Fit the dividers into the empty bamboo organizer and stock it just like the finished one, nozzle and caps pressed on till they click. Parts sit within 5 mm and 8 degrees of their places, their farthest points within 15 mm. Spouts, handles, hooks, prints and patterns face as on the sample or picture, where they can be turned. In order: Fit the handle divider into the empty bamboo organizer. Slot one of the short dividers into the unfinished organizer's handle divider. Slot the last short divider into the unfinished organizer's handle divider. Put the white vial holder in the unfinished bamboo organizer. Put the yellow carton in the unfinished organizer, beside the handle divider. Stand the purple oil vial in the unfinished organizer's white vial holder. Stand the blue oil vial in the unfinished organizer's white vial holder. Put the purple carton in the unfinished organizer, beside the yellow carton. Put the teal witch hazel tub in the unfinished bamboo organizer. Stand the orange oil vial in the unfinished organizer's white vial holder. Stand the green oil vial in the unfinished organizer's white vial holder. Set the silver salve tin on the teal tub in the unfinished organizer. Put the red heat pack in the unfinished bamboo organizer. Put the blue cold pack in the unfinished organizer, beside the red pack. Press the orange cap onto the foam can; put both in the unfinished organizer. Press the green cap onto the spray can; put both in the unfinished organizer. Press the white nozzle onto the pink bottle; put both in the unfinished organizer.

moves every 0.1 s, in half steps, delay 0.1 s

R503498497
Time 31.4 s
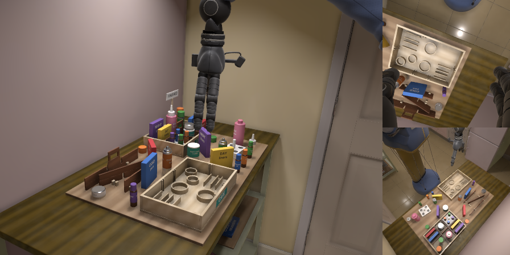C520 R515562443501600500485500401152t500408677i515590678m485590678e586445522

R501494499
R501482499e500490503
R503466497e499474501
R503454494e499464501
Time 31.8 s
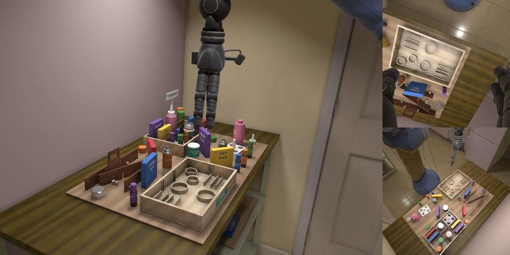C520 R515559443501600500485500401152t500408677i515590678m485590678e586444522

R501448496e500462503
R501450499e500462503
R503456497e500462503
R503460497e497464503
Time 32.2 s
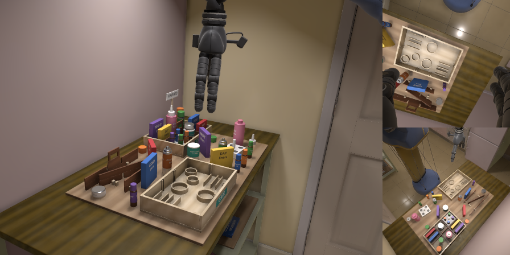C520 R516548443501600500485500401152t500408677i515590678m485590678e586433522

R503456497e497464503
R501454496e499462501
R501456496e499464501
R503460497e497466503
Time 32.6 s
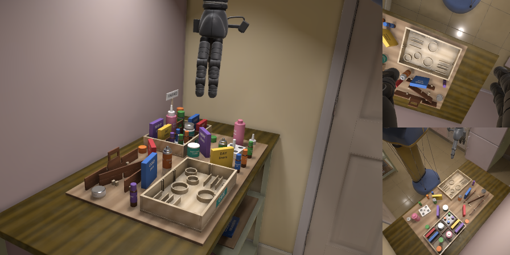C520 R515540443501600500485500401152t500408677i515590678m485590678e586426522

R503462497e499466504
R503466497e496468504
R503476497e494476503
hold
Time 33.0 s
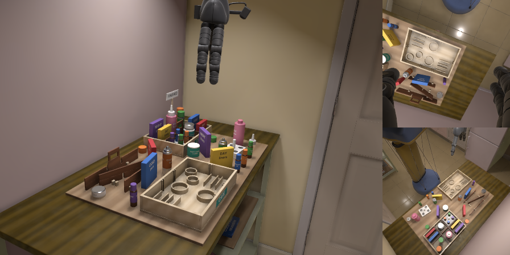C520 R516532443501600500485500401152t500408677i515590678m485590678e586416522

hold
hold
hold
hold
R501496496500458500500t500506500i500494500m500494500
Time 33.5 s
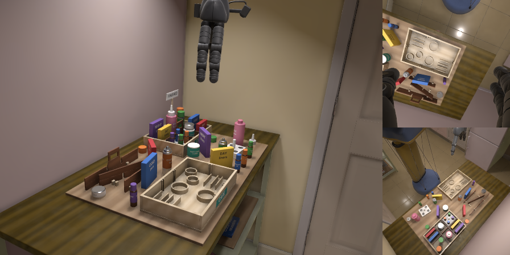C520 R516532443501600500485500401152t500408677i515590678m485590678e586416522

R501496496500418500500t500512500i500488500m500488500e503490494
R503498497500404500500t500511500i500489500m500489500
R503496497501404501500t500510499i500490499m500490499e507486493
R503496497501404501500t500507499i500490499m500490499e507484490
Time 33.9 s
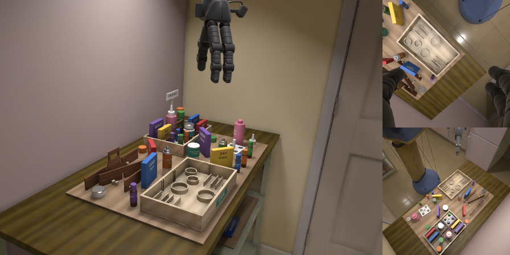C520 R516532443501600500542499409136t500420677i515578679m485578679e587412520

R501496496500404500500t500506500i500489500m500489500e507484490
R501498496500404500500t500506500i500488500m500488500
R501496496500404500500t500507500i500487500m500487500e506484492
R501496499500428500500t500508500i500488500m500488500
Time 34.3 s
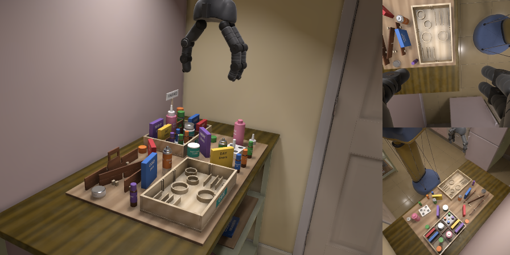C520 R515532443501600500588499453118t500427677i515567678m485567678e588409518

R501496499500468500500t500508500i500488500m500488500
Rt500508500i500488500m500488500
Rt500509500i500488500m500488500
Rt500509500i500488500m500488500
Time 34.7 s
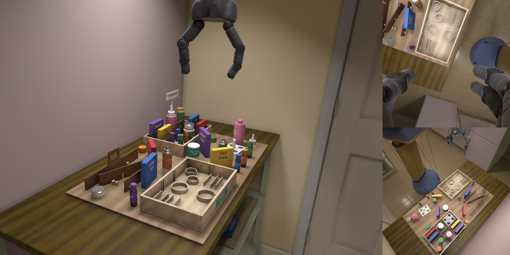C520 R515532443501600500599499484094t500436677i515552678m485552678e588407517

Rt500510500i500488500m500488500
Rt500509500i500488500m500488500
R504496493t500511500i500488500m500488500
R504494493t500512500i500488500m500488500
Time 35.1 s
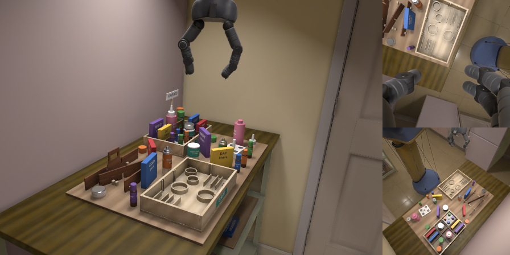C520 R515532443501600500599499484065t500449677i515537678m485537678e588407517

Rt500512500i500494500m500494500
Rt500512500i500495500m500495500
Rt500512500i500496500m500496500
Rt500512500
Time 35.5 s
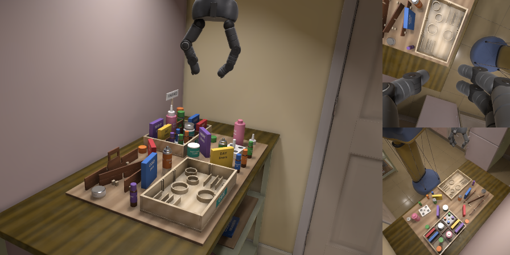C520 R516532443501600500599499484045t500461677i515528678m485528678e589407517

Rt500508498i500492498m500492498 B501501498
Rt500504500i500499500m500499500 B507505487
Rt500508498i500494499m500494499 B516512471
Rt500499501i500503501m500503501 B524519455
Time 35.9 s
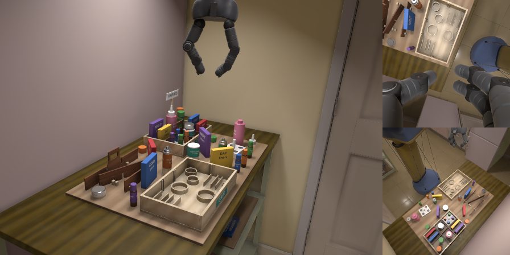C520 R516532445501600500598499482027t500473676i515522677m485522677e589407517

Rt500500501 B530524444
B533525439
B532524440
B528522448
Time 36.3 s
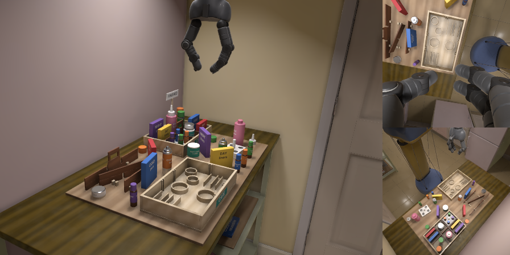C520 R513532464501600500593499464028t500474677i515525678m485525678e601407523

B521517461
B512509478
R506496494
hold
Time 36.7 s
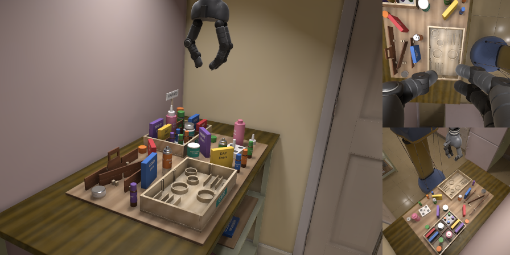C520 R515532476501600499589499455029t500474677i515525678m485525678e607407525

hold
hold
hold
hold
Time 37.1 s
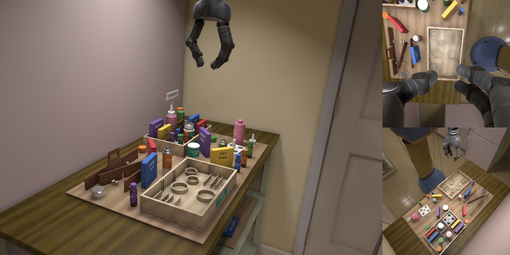C520 R515532476501600499589499455029t500474677i515525678m485525678e606407525

hold
hold
hold
hold
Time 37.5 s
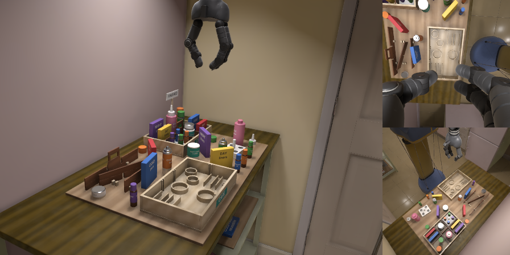C520 R515532476501600499589499455029t500474677i515525678m485525678e607407525

R484502501e484524512
R467510507e469544519
R449532516
R433552520
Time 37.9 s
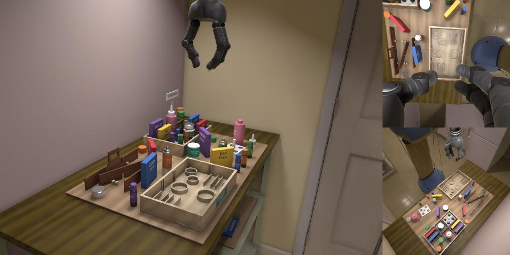C520 R510534477501600499590499455029t500474677i515525678m485525678e600414527

R426564521
R425570523
R426572524e432548488
R426572524
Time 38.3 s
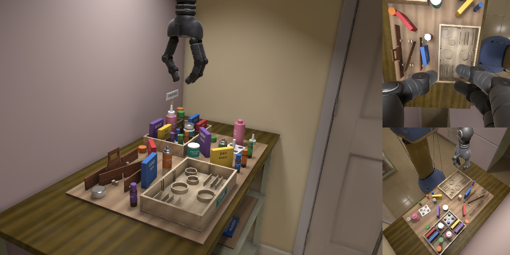C520 R494549483502600499589498455029t500474677i515525678m485525678e585423524

R426572524
R427574523503500503500e435586499
R426574524
R426576524
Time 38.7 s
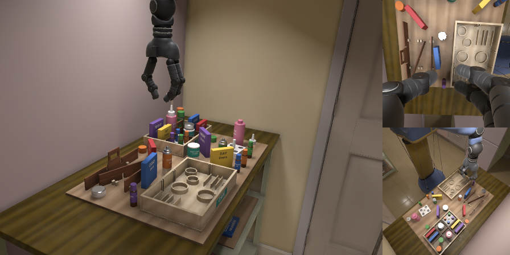C520 R479563488502600499589498455029t500474677i515525678m485525678e574434522

R425572523e441588488
R426574521e441596485
R429576524
R427574523
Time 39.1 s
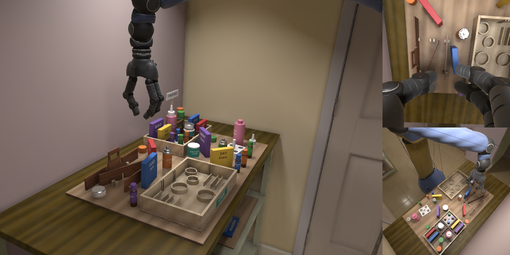C520 R460583494502600499589498455029t500474677i515525678m485525678e557456517

R428574520e440590461
R429576521e443598458
R436576520e444596451
R445570517e450584448
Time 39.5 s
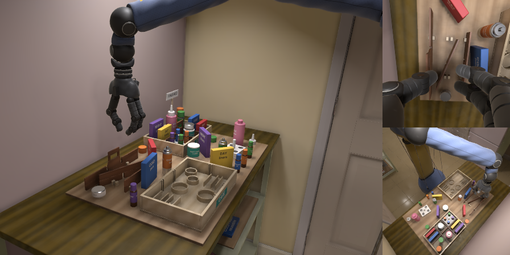C520 R446598499502600499589498455029t500474677i515525678m485525678e548470510

R462554512
R479534504
R493516501503500503500e489534488
Re494520494
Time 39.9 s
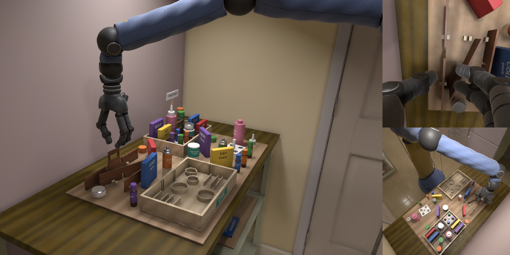C520 R437611502501600499589498455029t500474677i515525678m485525678e540483502

hold
hold
R499512493t500505500i500496500m500496500
R497528491t500506500i500495500m500495500
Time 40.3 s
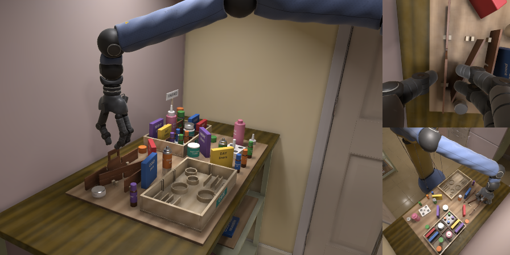C520 R437612502500600500589500455029t500474677i515525678m485525678e540484501

R499534493t500506500i500495500m500495500
R501526496t500506500i500495500m500495500
R503512497t500506500i500495500m500495500
Rt500506500i500495500m500495500
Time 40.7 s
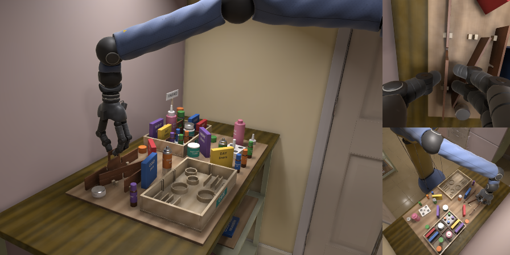C520 R436619501501600500589499455015t500482677i515519678m485519678e539489500

Rt500506500i500495500m500495500
Rt500506500i500495500m500495500
Rt500506500i500495500m500495500
Rt500501500i500495500m500495500
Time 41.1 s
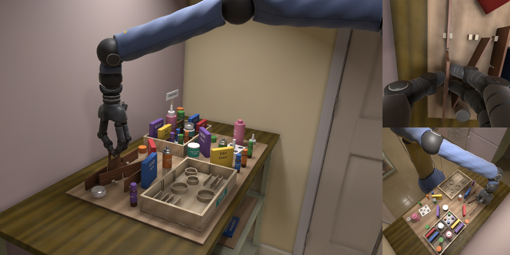C520 R436619501500600500589500455003t500488677i515514678m485514678e539489500

Rt500507497i500495498m500495498
Rt500521488i500484492m500484492
Rt500534479i500476487m500476487
Rt500536476i500473485m500473485
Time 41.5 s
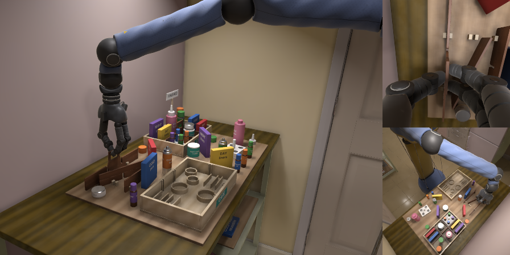C520 R436619501501600500589499455000t500489677i515512678m485512678e539489500

R503494497t500535478
R503480497m500473486
R503462497
R504440496
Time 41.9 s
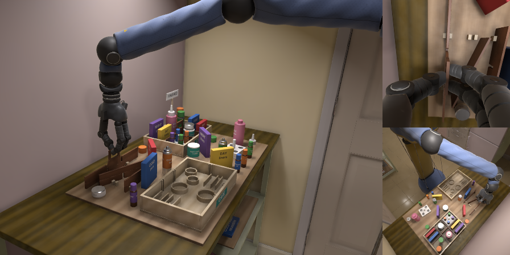C520 R436615501500600500589500455000t500491676i515511677m485511677e540486501

R510422493
R527412485
R546410475
R566420467500500497500
